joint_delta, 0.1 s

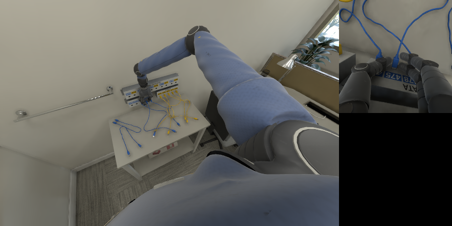R joints 93 24 -125 76 -54 5 43, 912 -192 136, 9 0 -100, -22 98 -2, 17, tips 0 -21 177, 15 20 178, -15 19 178. Torso joints 891. Base. Head -27 51. Camera 128 -40 920, 56 -28 -78, -45 -89 0

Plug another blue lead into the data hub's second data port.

R509509484539521464451502t500501500i500499500m500502501 B500500500
